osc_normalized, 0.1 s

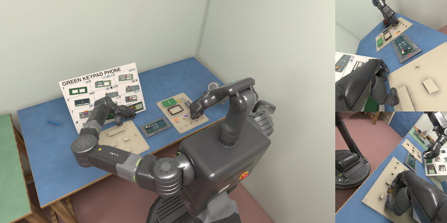R 387 -267 -4, -2 0 -100, -6 100 0, 8, tips 18 31 106, 18 63 108, 6 43 74, -10 40 66, -22 39 60. L 533 144 32, 0 0 -100, -9 100 0, 29, tips 16 -16 107, 16 -78 108, 6 -44 74, -10 -40 66, -22 -39 60. Base. Camera -212 437 1015, 53 -41 -74, -54 -84 9

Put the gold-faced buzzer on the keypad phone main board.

[0.000, 0.000, 0.000, 0.000, 0.000, 0.000, 0.99, 0.000, 0.009, 0.000, 0.000, -0.009, 0.000, 0.000, 0.000, 0.000, 0.000, 0.000, 0.000, 0.000, 0.000, 0.000, 0.000, 0.000, 0.000, 0.000, 0.000, 0.000, 0.38, 0.000, 0.000, 0.000, 0.000, 0.000, 0.000, 0.000, 0.000, 0.000, 0.000, 0.000, 0.000, 0.000, 0.000, 0.000, 0.000, 0.000, 0.000]
